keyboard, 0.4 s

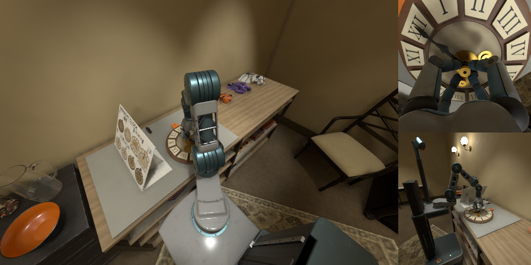R -54 670 571, 0 100 0, 61 1 -79, 30, tips 0 -24 156, 24 0 157, 0 25 157, -24 0 157. Base. Head -41 48. Camera 1566, 0 74 67, 100 0 0

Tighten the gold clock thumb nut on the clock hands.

> f1 q40 z2 thumb 0 -1 1 index 0 0 1 ring -1 0 0
